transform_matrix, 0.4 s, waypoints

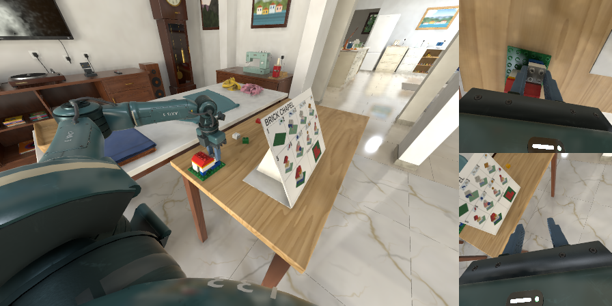R 493 -283 1117, 66 38 -65, 50 -87 -1, 45. L 444 404 815, 10 -2 -99, -7 -100 1, 30. Base. Head 38 37. Camera 97 54 1200, 62 49 -61, 62 -79 0
right matrix: 0.563 0.499 0.659 0.493 0.317 -0.867 0.385 -0.283 0.763 -0.007 -0.646 1.117; gripper: 0.045
left matrix: 0.993 -0.069 0.099 0.444 -0.068 -0.997 -0.020 0.404 0.100 0.014 -0.995 0.815; gripper: 0.030
base: 0.000 0.000 0.000
head: 0.667 0.651

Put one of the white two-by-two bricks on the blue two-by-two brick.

left matrix: 0.992 -0.070 0.106 0.444 -0.068 -0.998 -0.015 0.405 0.106 0.008 -0.994 0.810; gripper: 0.018
head: 0.666 0.651
